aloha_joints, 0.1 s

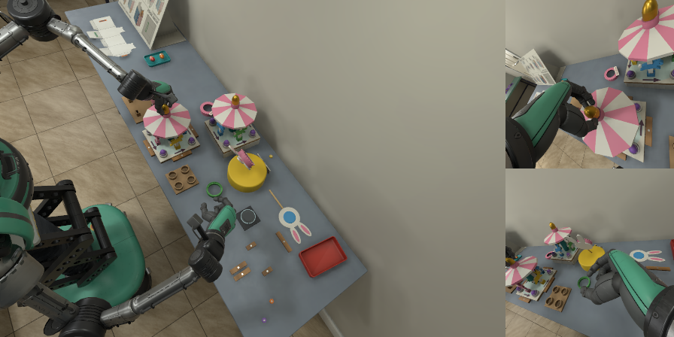R joints 20 39 15 101 84 -77 21, 520 -291 188, -2 80 -61, 100 2 -1, 12, tips 15 27 124, 15 66 125, 6 44 74, -10 40 66, -21 39 60. L joints 114 28 -104 99 68 -95 112, 546 97 190, -1 1 -100, -75 -66 0, 26, tips 14 -27 124, 24 -68 125, 6 -68 125, -10 -42 56, -22 -42 51. Torso joints 228. Base. Camera 374 -568 950, 36 36 -86, 84 -53 13
[1.983, 0.481, -1.822, 1.733, 1.187, -1.664, 1.949, 0.27, 0.014, -0.027, 0.124, 0.024, -0.068, 0.125, 0.006, -0.068, 0.125, -0.010, -0.042, 0.056, -0.022, -0.042, 0.051, 0.348, 0.682, 0.262, 1.763, 1.468, -1.350, 0.359, 0.13, 0.015, 0.027, 0.124, 0.015, 0.066, 0.125, 0.006, 0.044, 0.074, -0.010, 0.040, 0.066, -0.021, 0.039, 0.060, 0.228, 0.000, 0.000, 0.000]

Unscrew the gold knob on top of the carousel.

[1.989, 0.645, -1.825, 1.875, 1.102, -1.398, 1.559, 0.31, 0.014, -0.024, 0.124, 0.024, -0.070, 0.125, 0.006, -0.070, 0.124, -0.010, -0.042, 0.057, -0.021, -0.041, 0.052, 0.348, 0.681, 0.261, 1.760, 1.467, -1.349, 0.355, 0.13, 0.015, 0.027, 0.124, 0.015, 0.066, 0.125, 0.006, 0.043, 0.075, -0.010, 0.040, 0.066, -0.021, 0.039, 0.060, 0.229, 0.000, 0.000, 0.000]
